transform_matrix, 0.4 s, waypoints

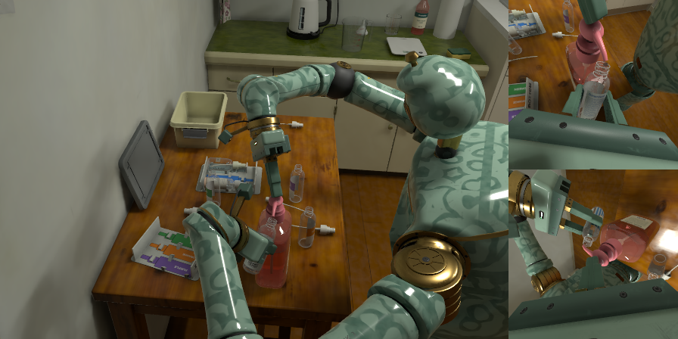R 443 101 1012, -45 50 -74, 50 -55 -67, 0. L 438 178 932, -18 -67 -72, -96 27 0, 37. Base. Camera 186 779 1618, 33 -72 -60, -91 -42 1
right matrix: 0.744 0.496 -0.448 0.443 0.668 -0.550 0.501 0.101 0.002 -0.672 -0.740 1.012; gripper: 0.000
left matrix: -0.194 -0.964 -0.184 0.438 -0.695 0.267 -0.668 0.178 0.693 -0.002 -0.721 0.932; gripper: 0.037
base: 0.000 0.000 0.000

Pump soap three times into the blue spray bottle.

right matrix: 0.744 0.495 -0.449 0.443 0.668 -0.555 0.496 0.101 -0.003 -0.669 -0.743 0.991
left matrix: -0.193 -0.964 -0.185 0.439 -0.695 0.268 -0.668 0.179 0.693 0.000 -0.721 0.931; gripper: 0.033
